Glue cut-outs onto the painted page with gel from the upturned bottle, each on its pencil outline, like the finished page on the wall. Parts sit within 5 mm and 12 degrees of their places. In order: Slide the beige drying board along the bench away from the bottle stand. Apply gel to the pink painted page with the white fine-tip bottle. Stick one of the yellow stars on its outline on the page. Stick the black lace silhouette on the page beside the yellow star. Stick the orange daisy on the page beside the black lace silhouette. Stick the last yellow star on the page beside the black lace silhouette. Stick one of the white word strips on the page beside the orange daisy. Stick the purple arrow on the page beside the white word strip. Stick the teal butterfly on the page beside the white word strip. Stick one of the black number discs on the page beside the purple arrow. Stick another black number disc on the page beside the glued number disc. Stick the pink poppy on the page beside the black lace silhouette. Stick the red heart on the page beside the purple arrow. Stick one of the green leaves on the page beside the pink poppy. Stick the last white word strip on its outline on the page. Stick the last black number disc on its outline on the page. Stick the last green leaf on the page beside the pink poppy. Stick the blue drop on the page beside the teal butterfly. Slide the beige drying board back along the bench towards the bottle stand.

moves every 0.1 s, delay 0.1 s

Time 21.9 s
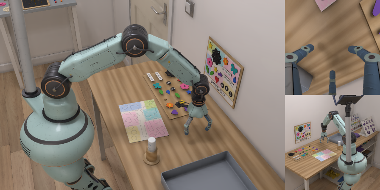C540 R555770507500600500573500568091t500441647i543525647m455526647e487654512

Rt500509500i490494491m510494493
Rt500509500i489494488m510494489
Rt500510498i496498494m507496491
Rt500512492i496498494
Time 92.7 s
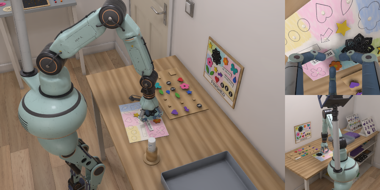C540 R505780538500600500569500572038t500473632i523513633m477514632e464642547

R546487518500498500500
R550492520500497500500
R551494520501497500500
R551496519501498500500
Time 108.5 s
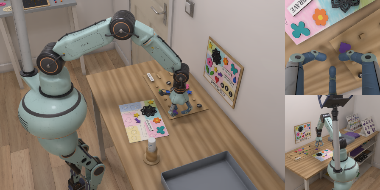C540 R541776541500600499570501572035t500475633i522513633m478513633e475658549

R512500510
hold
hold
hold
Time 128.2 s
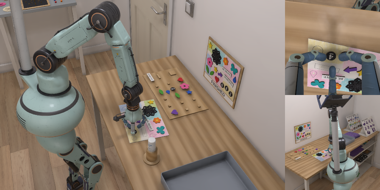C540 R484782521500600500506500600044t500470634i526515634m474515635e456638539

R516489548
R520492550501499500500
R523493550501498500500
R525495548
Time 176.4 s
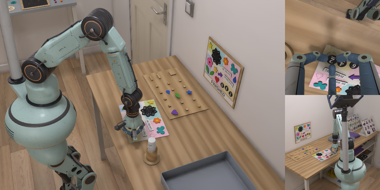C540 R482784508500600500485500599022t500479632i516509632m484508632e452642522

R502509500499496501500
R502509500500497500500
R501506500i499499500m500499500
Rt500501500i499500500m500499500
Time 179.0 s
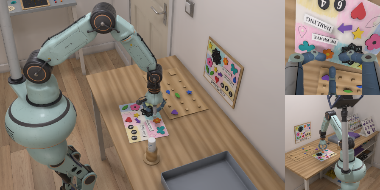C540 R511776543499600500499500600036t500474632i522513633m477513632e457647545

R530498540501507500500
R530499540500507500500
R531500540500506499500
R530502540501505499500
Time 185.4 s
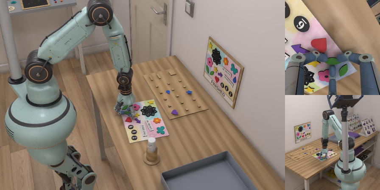C540 R473788550500600500441500580029t500478632i519510632m480512632e451641551

Rt500499501i502501501
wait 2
R500495500
R502488501
R510482508500505500500
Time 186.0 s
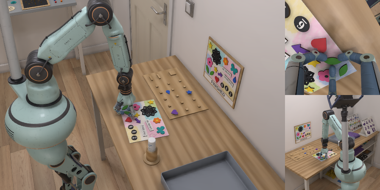C540 R473786550500600500441500580030t500477633i520511633m480512632e450639550

R519480515500510500500
R524484520501514500500
R527490522501517500500
R527494521500519500500
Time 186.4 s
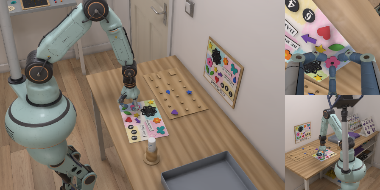C540 R482779557500600500455500589030t500477633i520511633m480512632e447637553

R525495519500519500500
R524496519501519500500
R523497518501518500500
R522498518500518500500
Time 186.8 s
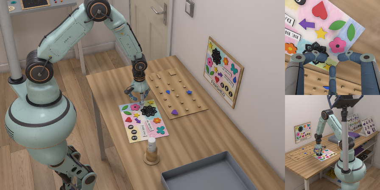C540 R491777564500600500478500598030t500477633i520511633m480512632e448639556

R521498517500519500500
R521498517500519500500
R522498517500519500500
R522499517501518500500
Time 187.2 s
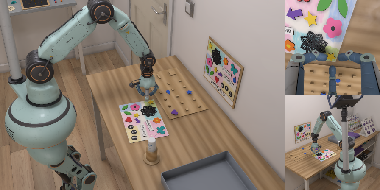C540 R501776571500600500507500600030t500477633i520511633m480511632e451644559

R522499518501518499500
R522499518500519499500
R524499518500519500500
R525501519500518500500
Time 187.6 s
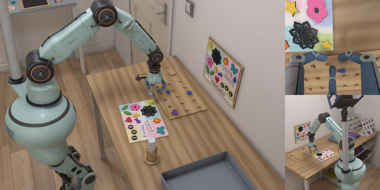C540 R512775580500600500538500593030t500477633i520511633m480511632e455651563

R527502521500518500500
R529504523501518500500
R529507523501517499500
R524512519500510499500
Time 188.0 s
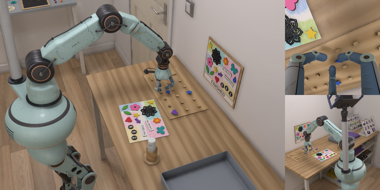C540 R524776589499600500561500579030t500477633i520511633m480511632e460663567

R516514513
R508510506
R502503501501501499500
R500500500
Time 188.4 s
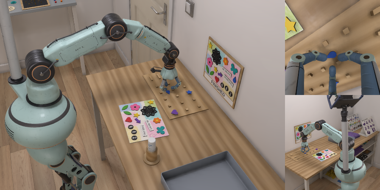C540 R531781594500600500566500575030t500477633i520511633m480512632e463670569

R500500500500500500500
hold
hold
R500506500
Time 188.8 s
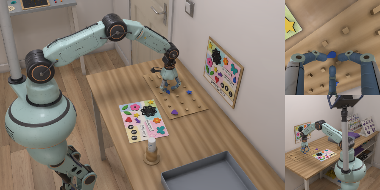C540 R531781594500600500566500575030t500477633i520511633m480511632e463671569

R500513499
R500515499500501500500
R500512500
R499508500
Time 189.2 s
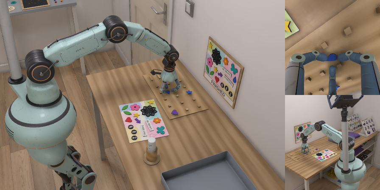C540 R531785593500600500567500575030t500477633i520511633m480511632e463673569

R500505500
R500503500
hold
Rt500505500i495498500m504498500
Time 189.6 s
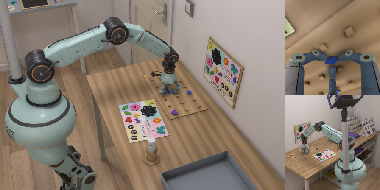C540 R530788593500600500567500574030t500477633i520511633m480511632e464675569

hold
Rt500505500m504498500
Rt500504500i496498500m504498500
Ri496498500m504498500
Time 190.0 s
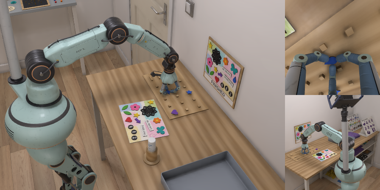C540 R530788594500600500567500574020t500483632i515509632m484509632e464675569

Rt500503500i497498500
Rt500500499i498499498m502499498
Rt500502498i496497497m504498497
hold
Ri497498498m503498498
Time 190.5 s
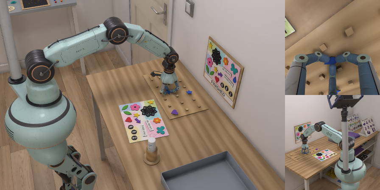C540 R530788594500600500567500574018t500483632i514508632m485509632e464675569

hold
hold
R500491500
R499482498500499500500
R496477488500496500500
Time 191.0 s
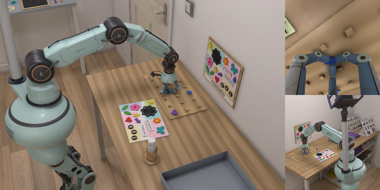C540 R531785594500600500567500574018t500483632i514508632m485509632e463672569

R493480476500492500500
R491485468500487500500
R490492465500484500500
R490496466500483500500
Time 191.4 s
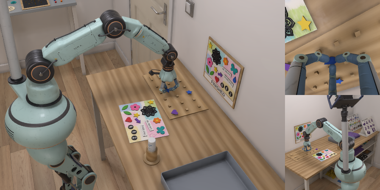C540 R528778585501600500558500582018t500483632i514508632m485509632e461663564

R491497467499482501500
R491498469499482501500
R491499471500483500500
R492499472500483500500
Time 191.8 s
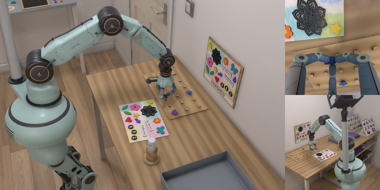C540 R523777569500600500531500595018t500483632i514508632m485509632e460655556

R492500473499482500500
R492500473499482500500m502497498
R492500473500483500500
R493500474500483500500
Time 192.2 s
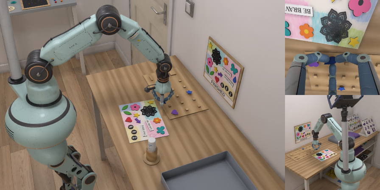C540 R519776557500600500505500600018t500483632i514508632m485509632e459651550

R493501474499482500500t500502498i498499499m502497499
R492501473499482500500m501498499
R492501472500483500500
R492501472500483500500m503498498
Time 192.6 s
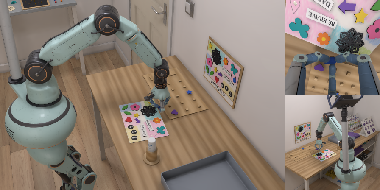C540 R516777547500600500481500598018t500483632i514508632m485508632e458649545

R492501472499482500500i498498499
R491502471499482500500
R491503470500483500500
R491503468500483500500
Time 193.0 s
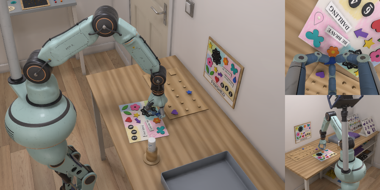C540 R511778533500600500453500588018t500483632i514508632m485508632e457647537

R490504465499483500500
R489506463499484500500
R489509463500486500500
R492513471500491500500
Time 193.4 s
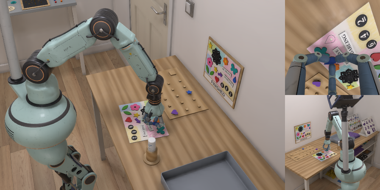C540 R507779520500600500435500576018t500483632i514508632m485508632e457647530

R494514481
R497509492
hold
hold
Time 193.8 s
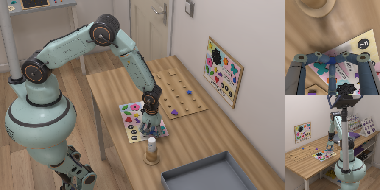C540 R504784511500600500429500571018t500483632i514508632m485508632e458650525

hold
R501504500
R501508500500501500500
R501508500
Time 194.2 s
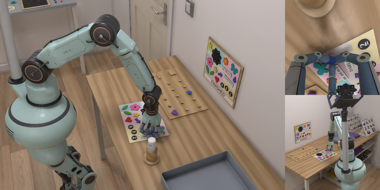C540 R505785511500600500429500571018t500483632i514508632m485508632e459651525

R500506500t500502499
Rt500501500i499499500m501499500
R500501500t500499500i501501500m499501500
Rt500497500i503502500m497501500
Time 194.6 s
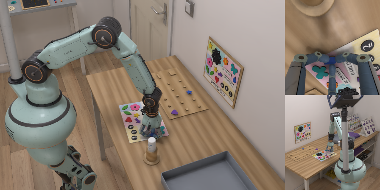C540 R505788511500600500430500571018t500483632i514508632m485508632e459652524

hold
Ri503502500m498501500
Rm499501500
hold
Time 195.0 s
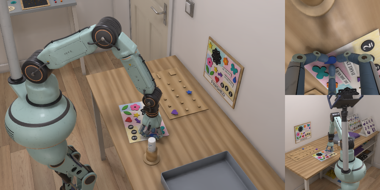C540 R505788511500600500430500571025t500480632i517510632m482509632e460652524

Rt500500501
hold
Rm500501500
R500499500
R500494500
R500488502t500494500i505503500m495503500
R500479510500502500500t500486503i516509508m485509508
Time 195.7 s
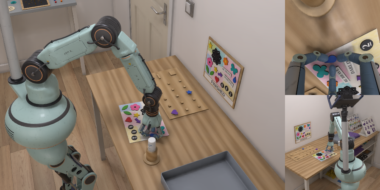C540 R505785511500600500430500571027t500479633i518510632m481511632e458650525

R501473520500504500500t500481511i519511513m482511513
R501475534500508501500t500480513
R502480546500511501500i510506507m490506507
R503486551500514500500
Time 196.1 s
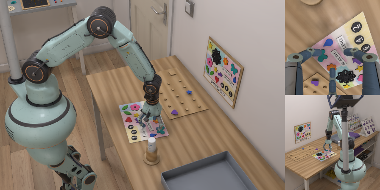C540 R506775525500600500438500579071t500456645i537521645m463522645e454643534

R503489553500515500500t500496502
R502492553501516500500t500499500
R503493553501518500500
R502495552501518500500
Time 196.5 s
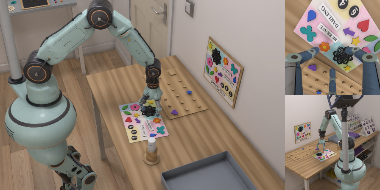C540 R507771548500600500460501591076t500454647i540523646m461523646e452641546

R503495551501518500500
R502496550501518501500
R502497550501519501500
R502498549500519500500
